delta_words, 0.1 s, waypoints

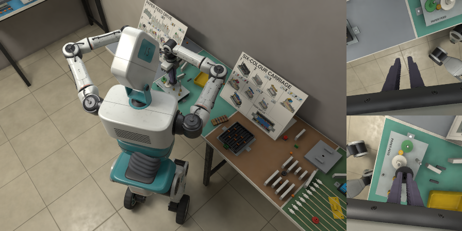R -72 1257 1132, 0 100 1, 64 0 77, 11. L -298 1212 1199, 0 100 0, 50 0 -87, 19. Base. Camera 2150, -5 82 57, 100 6 0

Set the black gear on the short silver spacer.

R down 2 close 11 L right 1 ccw 1 B500500500
